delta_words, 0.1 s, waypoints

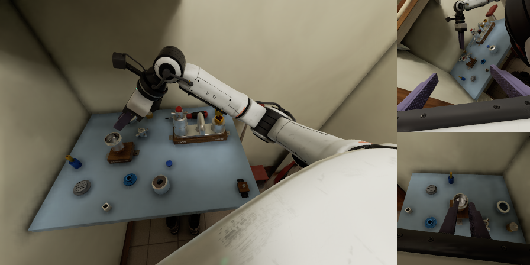R -243 330 341, -70 71 4, 6 0 100, 24. L -341 168 -119, 17 38 91, 70 60 -38, 128. Base. Head -30 48. Camera 499, 0 74 67, 100 0 0

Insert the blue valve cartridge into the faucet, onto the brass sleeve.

R left 48 down 16 near 14 tipaway 0 L near 1 tipaway 0 B500500500
